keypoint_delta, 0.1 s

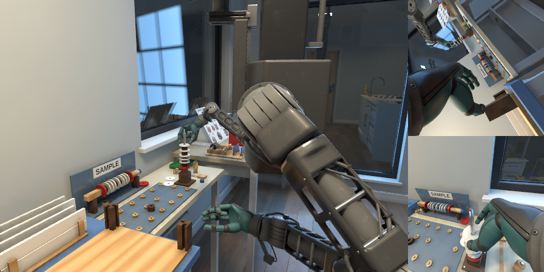R -98 337 1385, -23 83 -51, -91 -1 40, 29, tips 15 17 124, 15 77 125, 6 43 70, -10 40 63. L 11 428 745, -100 2 -8, 8 1 -100, 45, tips 15 -17 124, 24 -77 126, 7 -77 125, -10 -40 66. Base. Camera 557, 0 22 98, 100 0 0

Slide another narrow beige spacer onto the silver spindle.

R505483512505500498496500502t500498500i500502500m500500504r500500502 L500500500500500505500500496t500500500i500500500m500500500r500500500
